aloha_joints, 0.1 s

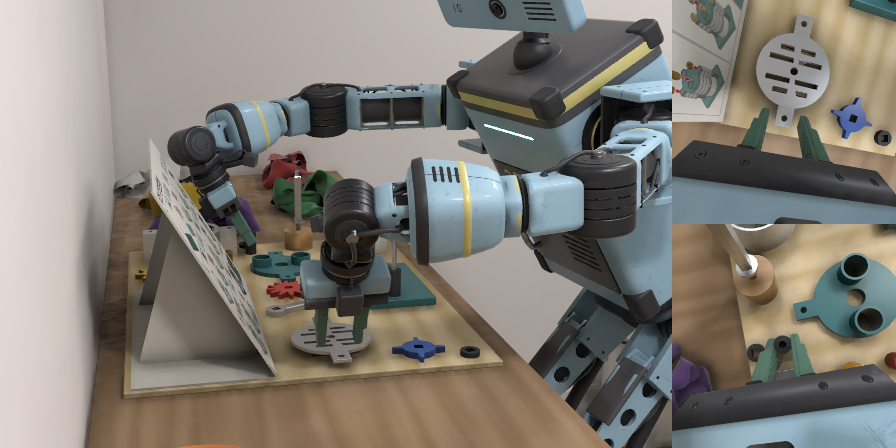R joints 119 28 -99 50 111 -107 32, 573 -280 42, -48 7 -87, 15 99 0, 20. L joints 118 48 -91 69 114 -82 100, 600 310 57, -7 -42 -91, -99 15 0, 40. Torso joints 364. Base. Camera 1023 1486 536, -33 -91 -25, -94 34 -1
[2.053, 0.834, -1.587, 1.199, 1.991, -1.433, 1.744, 0.36, 2.079, 0.488, -1.732, 0.878, 1.930, -1.868, 0.560, 0.18, 0.364, 0.000, 0.000, 0.000]

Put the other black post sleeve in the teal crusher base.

[2.053, 0.835, -1.587, 1.201, 1.991, -1.433, 1.744, 0.36, 2.094, 0.504, -1.720, 0.929, 1.941, -1.874, 0.607, 0.00, 0.364, 0.000, 0.000, 0.001]
